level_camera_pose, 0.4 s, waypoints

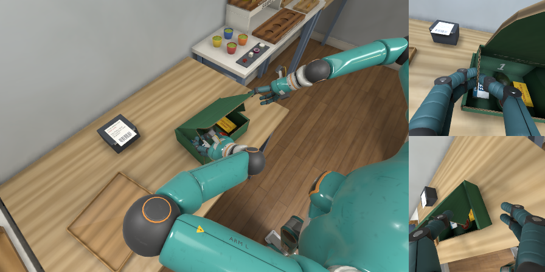R 201 593 578, -65 73 22, 75 58 32, 87, tips 0 -53 146, 12 51 147, -12 51 146. L -19 601 386, -59 51 62, 67 -13 73, 0, tips 0 8 145, 12 -6 145, -12 -6 146. Base. Camera 1564, -1 83 56, 100 1 0
R550648395435573522575558532087t500500500i500500500m500500500 L495650346441551562567487573000t500500500i500500500m500500500 B500500500

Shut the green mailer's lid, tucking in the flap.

R547649400426568496568573490087t500501500 L495650347t500478487i500515492m500517491
